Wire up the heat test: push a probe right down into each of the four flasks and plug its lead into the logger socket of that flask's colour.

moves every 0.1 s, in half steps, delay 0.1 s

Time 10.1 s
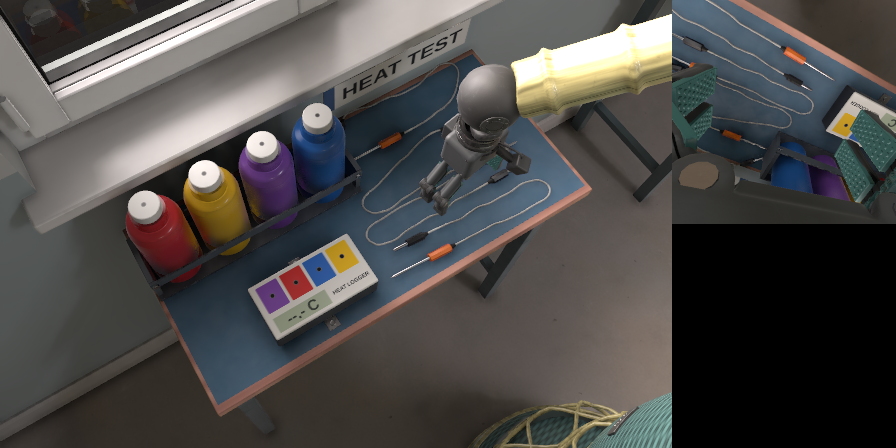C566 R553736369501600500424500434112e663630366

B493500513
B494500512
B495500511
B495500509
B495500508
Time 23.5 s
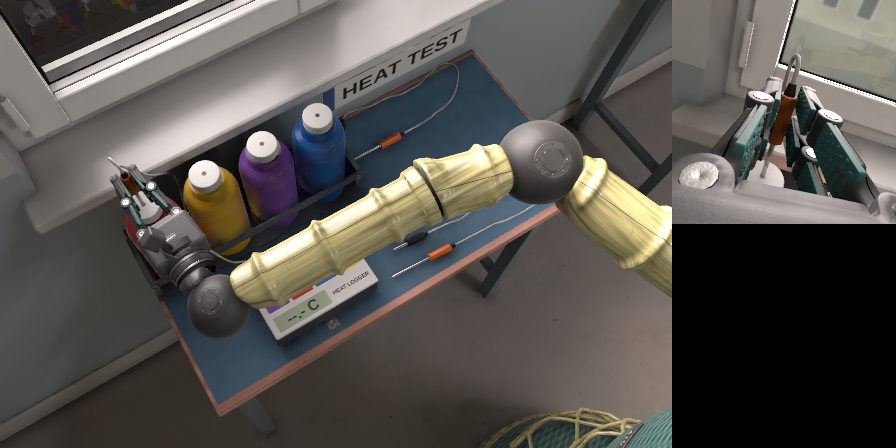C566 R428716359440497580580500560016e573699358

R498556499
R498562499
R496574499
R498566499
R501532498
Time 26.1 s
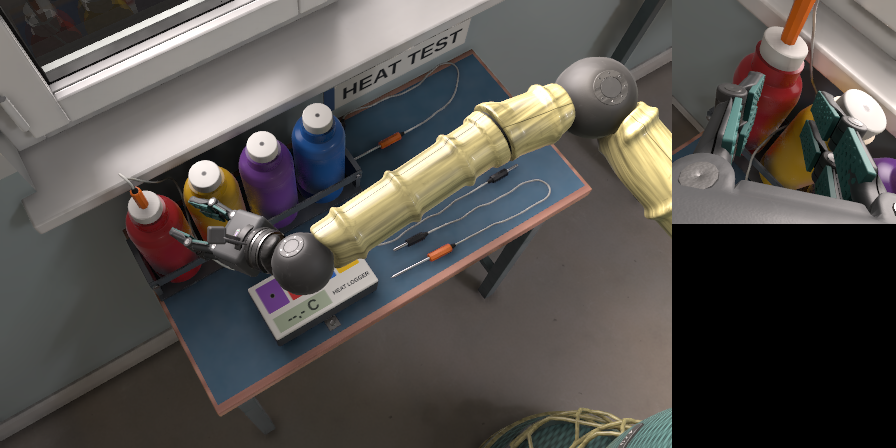C566 R450741354424551541540487591047e601696387

R542538500497466462503
R543538496497466462500
R545540496497468460500
R545540494500468458500
R545540494500468456500
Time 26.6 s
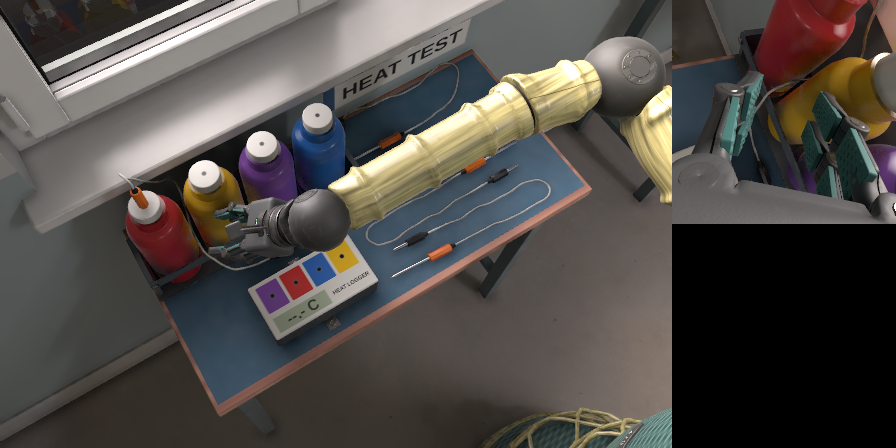C566 R462751353439577518504480598050e608695391

R547540495500470456500
R545542496502472457500
R541544502505474456500
R539548509505474456500
R532550520508474459500
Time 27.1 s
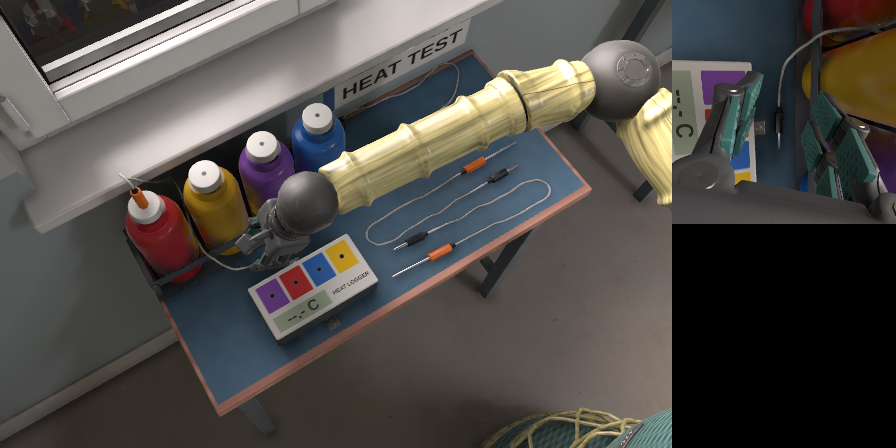C566 R474763353470595508470483594050e604698390

R523550528509478463500
R513542529506484473500
R503532526505490483500
R501516519
R500504506501498498500
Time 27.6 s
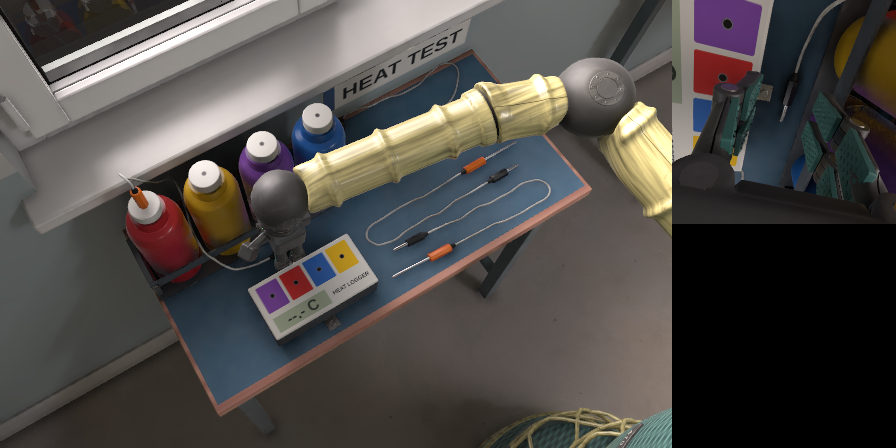C566 R478774360494599510452488587050e597702386

hold
hold
R498500499502500501474
hold
R501500498
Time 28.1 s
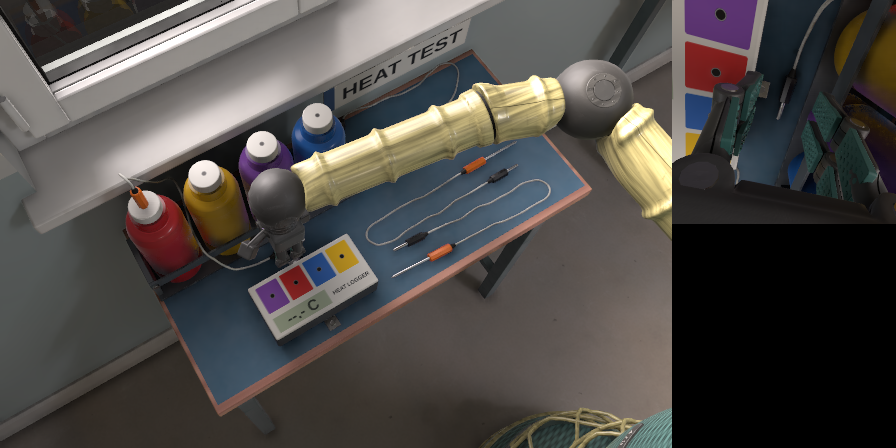C566 R478774360494599511451488586043e597702386

hold
R498504499
R491520502
R482540503501500498500
R480558505e477540493
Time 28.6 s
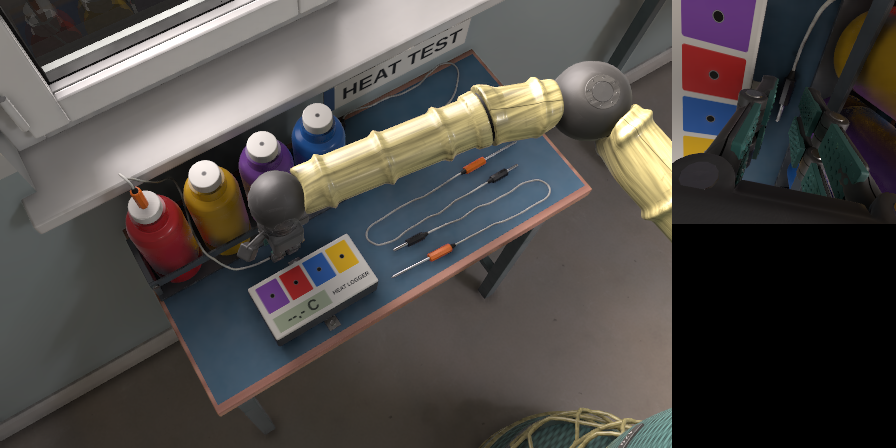C566 R477777360494599511451488586024e595704385

R480566505
R486556506
R493542504
R497528503
R499522502
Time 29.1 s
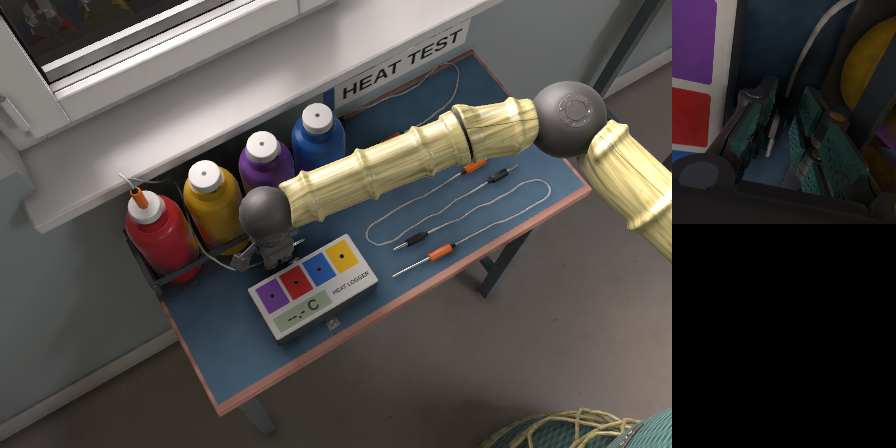C566 R473791362495599511451488586024e591713384

hold
R500502500
hold
R500500500500500500477
hold
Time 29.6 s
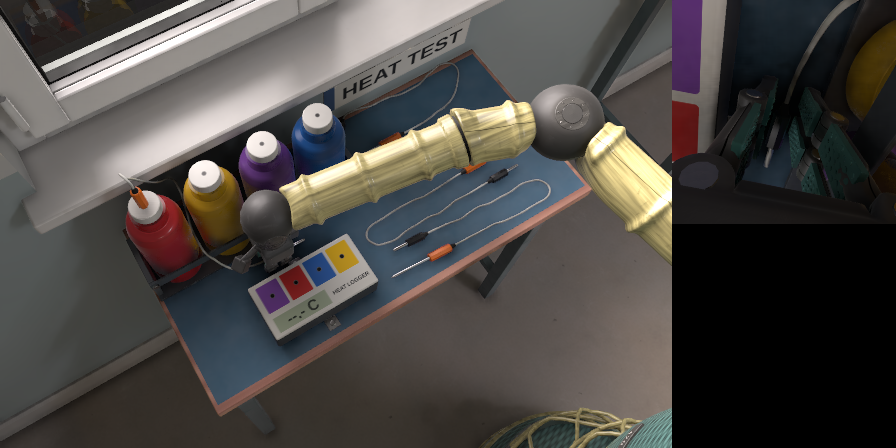C566 R473794362494599511451488586023e591714384

hold
hold
hold
hold
R501476498499500504500
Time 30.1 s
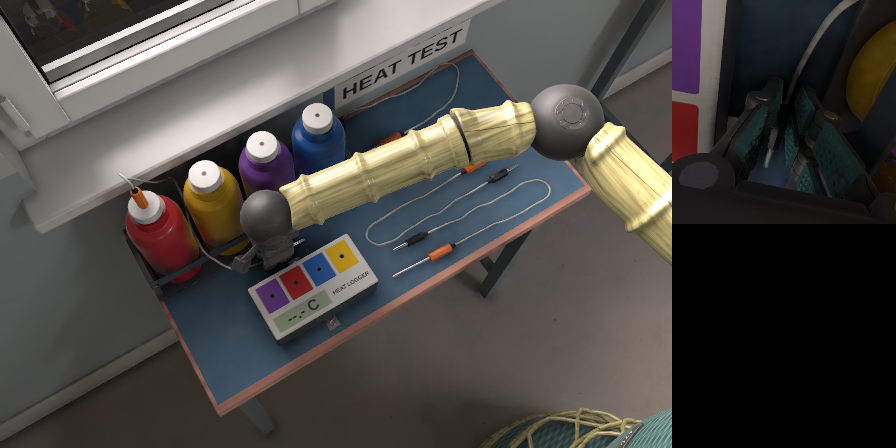C566 R473794362494599511451488586015e591714384

R501450496497504510500
R504428493494512521500
R504422487491516531500
R504424487491520537500
R506438485493524540500
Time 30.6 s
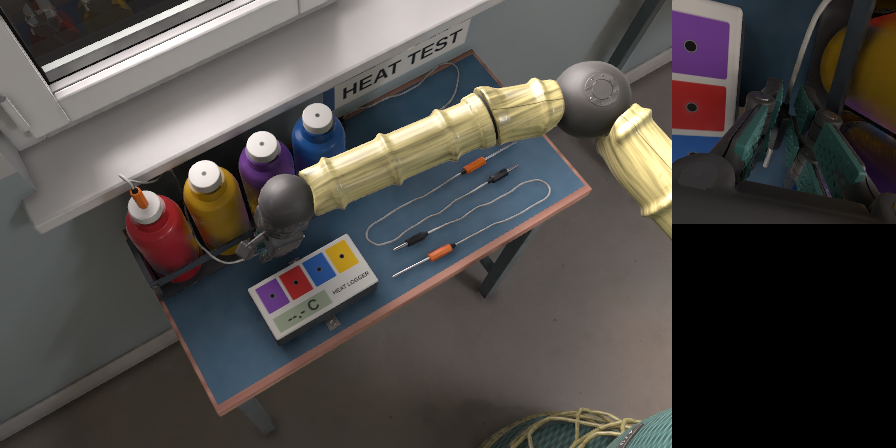C566 R474776359473596508465483592015e603705391

R507448483492526541500
R507454483495526540500e554482528
R506458485497526539500
R507462483497526539500
R508464481499526539500
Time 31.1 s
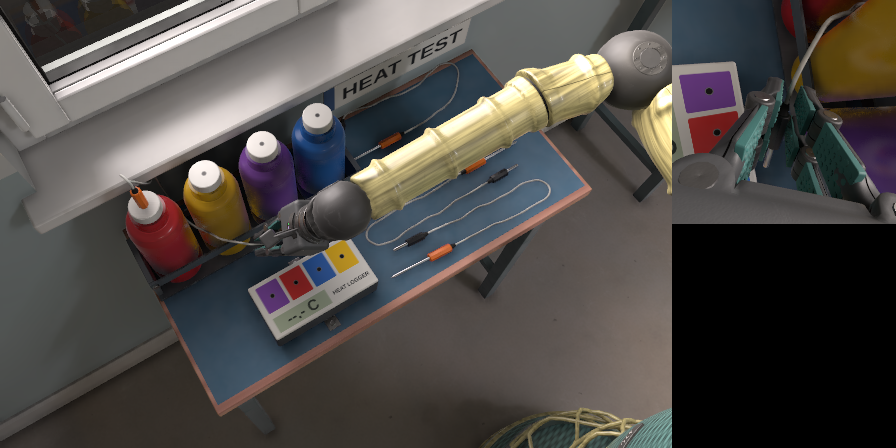C566 R476763355442580514496480598015e617699398

R510466480499528539500
R511474478499528539500e510516509
R511478476499528539500e500530508
R514482475501530540500e492534506
R517484472503530540500e479538500
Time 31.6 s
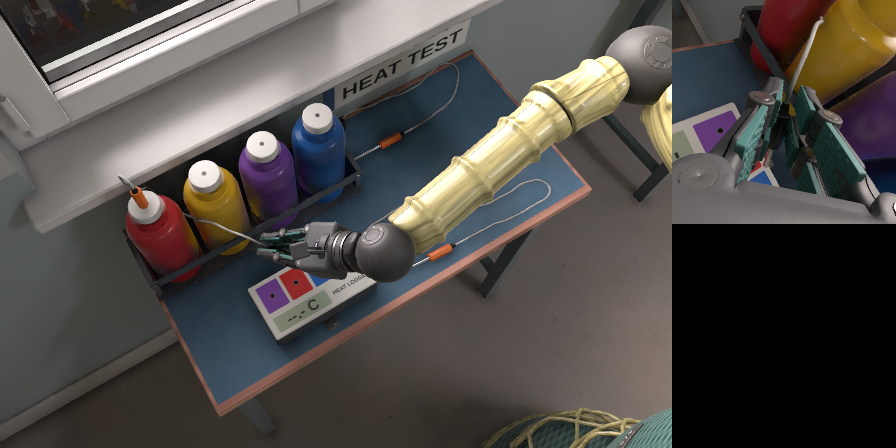C566 R479756349422554532529486595015e619702401

R518494466503528540500e471546498
R521502464505528539500e459550490
R522512461509526540500
R521520464514526539500
R516532475515524536500
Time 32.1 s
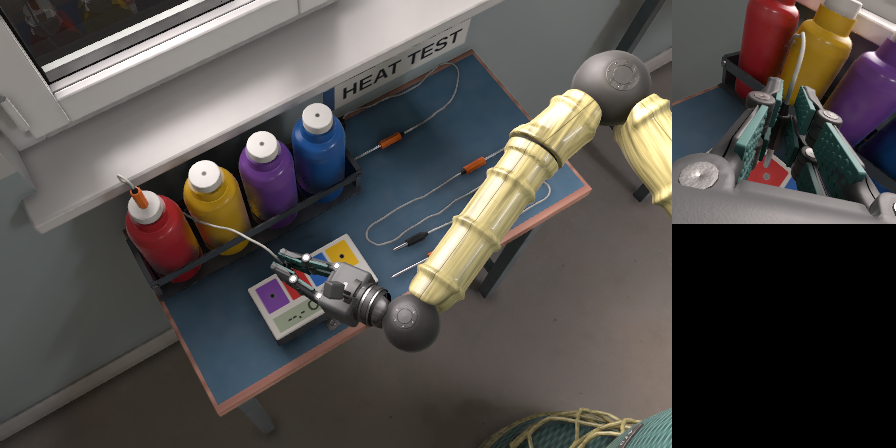C566 R485757339418521553554497584015e608716398

R508538488516522530500
R500540500515516521500
R495534509511510512500
R496518507505506506500
R499506504
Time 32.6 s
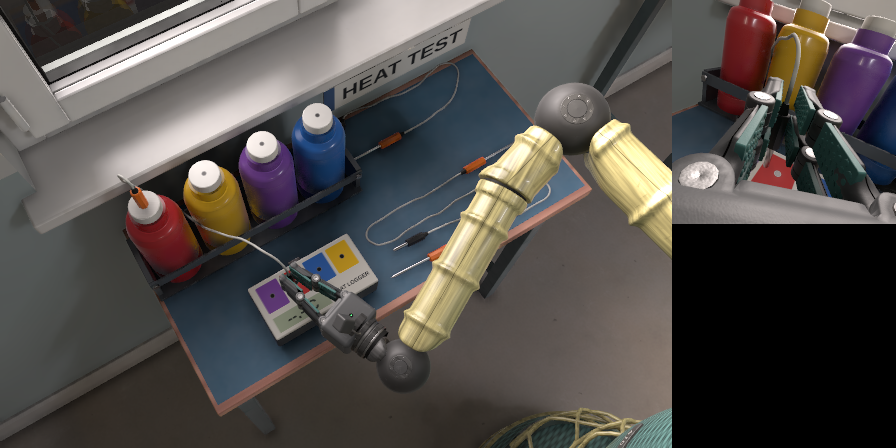C566 R485765339423501564564500577015e599725392

hold
hold
R505502510
R511502518
R511502518
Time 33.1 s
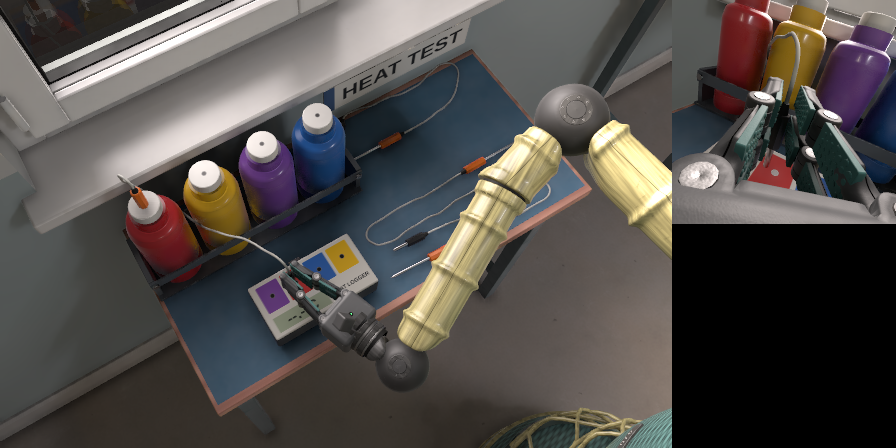C566 R487765341424501564564500576015e601725394

R507502512
R501506504
R499512502
R497516503
R497518503
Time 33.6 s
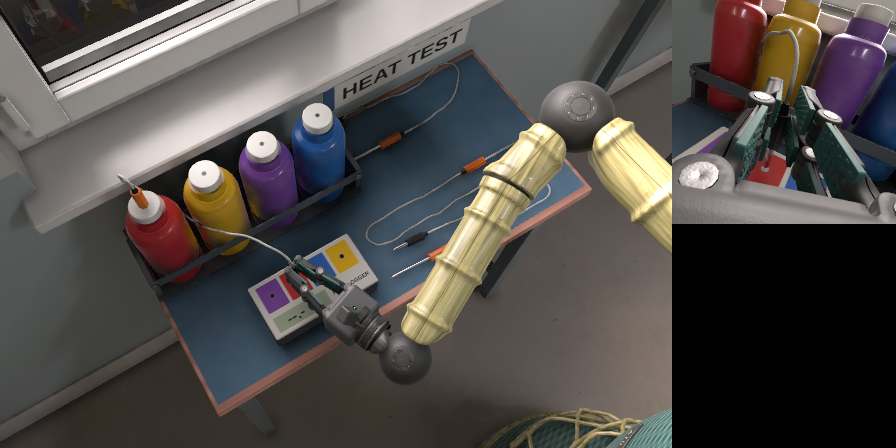C566 R487768343424501565565500576015e602727395

R500520500
R501522498
R501524498
R501528498
R500536500
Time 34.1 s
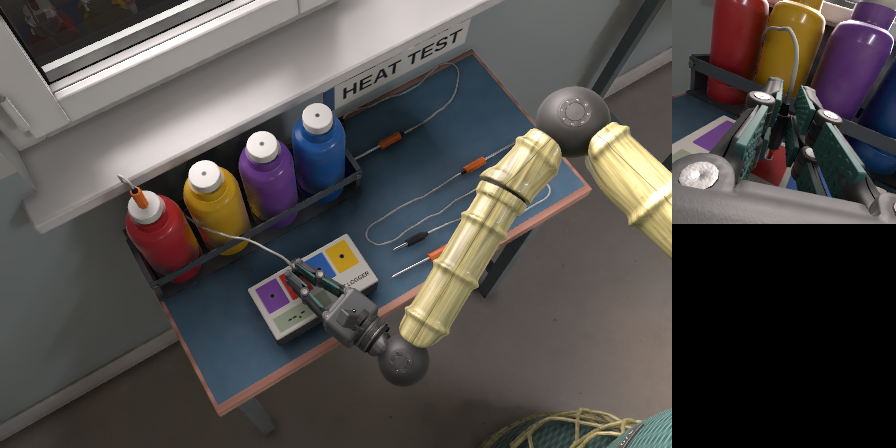C566 R487773343424500565565500576015e601730394

R500536500
R500542500
R500540500
R500530500
hold
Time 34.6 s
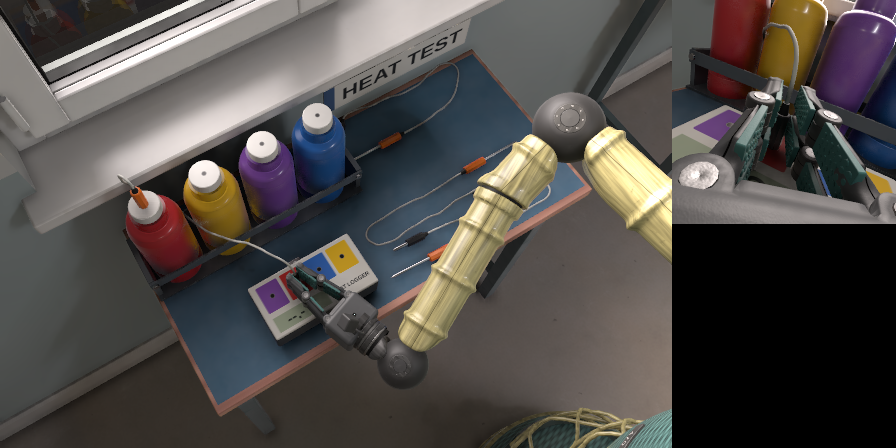C566 R487776343424498565565500576015e600733394

hold
R499514502
R498500501e502486501
R500498500e502486501
Re503494503
R501498498
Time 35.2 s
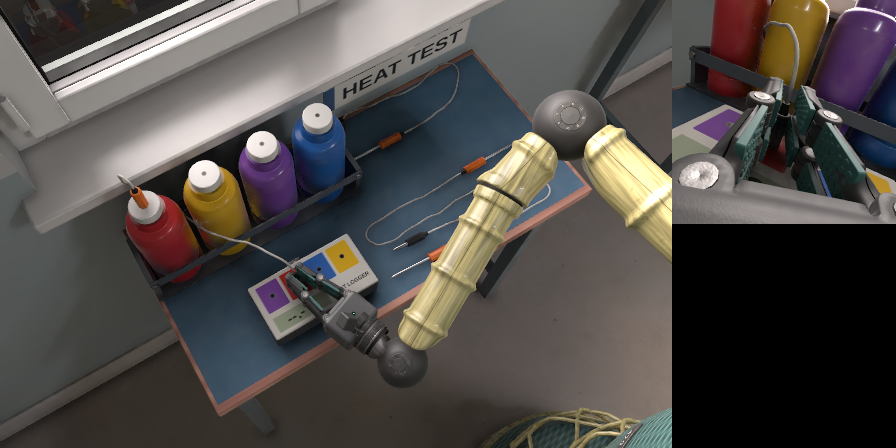C566 R487776343424500565565500576015e600731394

hold
R501498498501500498514
R501500498
R505500497499500498515
R521494494492498491500
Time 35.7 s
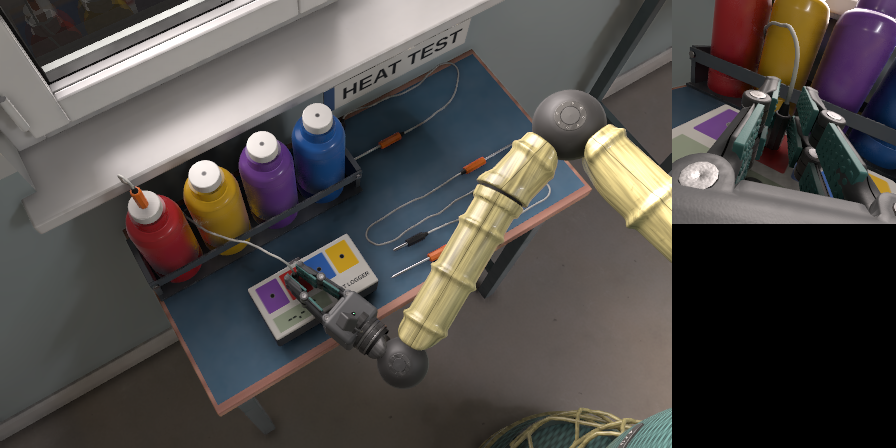C566 R487776343424500564564499576030e600731394

R540482491488496484503
R559472505482494476500
R571468527477492466505
R574466547478488460500
R574466559481486457505
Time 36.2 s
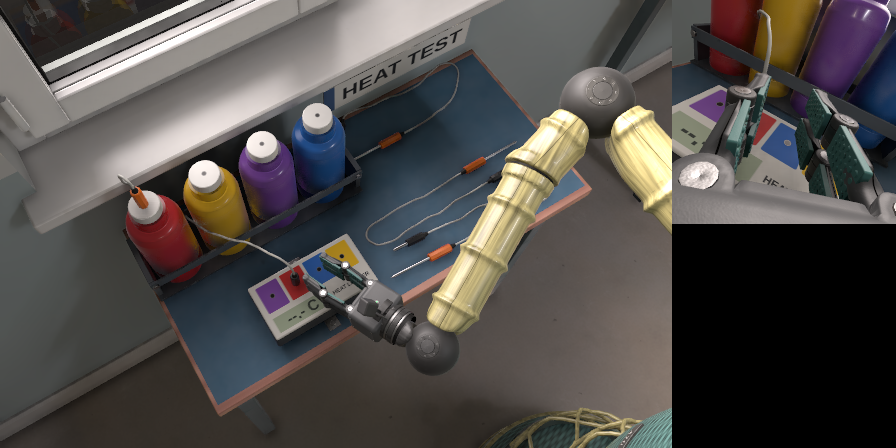C566 R502770346423527558560497580038e621720405

R574468569484484454500
R572468575486482454503
R572474573490478455500
R572480569494474457500
R574484569493472458500e621460506
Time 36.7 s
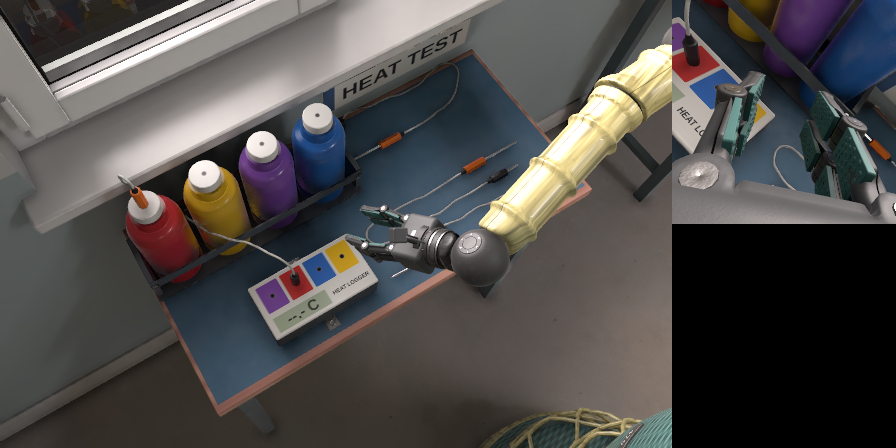C566 R522762364434563540541485590047e657702413

R576488568493470460503e615478504
R577496566493468460500e600484500
R574500561495466461500e585494500
R574504559494466463500
R578510560494466465500
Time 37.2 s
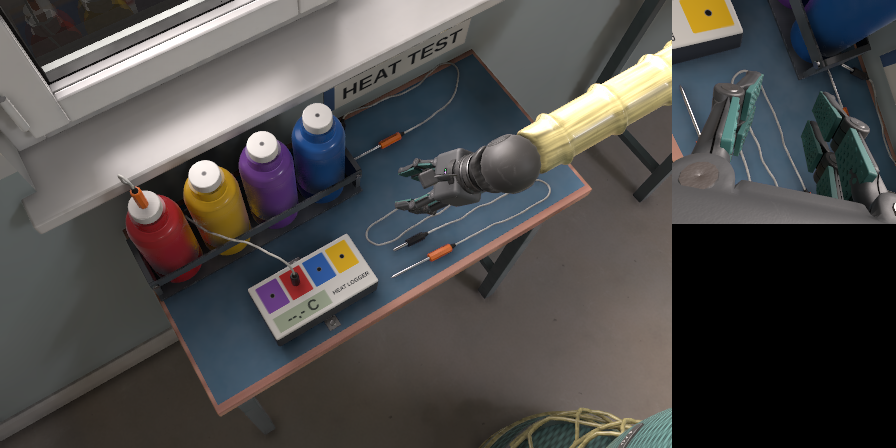C566 R542760382452586519505481598049e684699414

R581514559492464464500
R579518556492464464500
R581522559496466463500e531520501
R583526559499466462500
R579532556498468464500
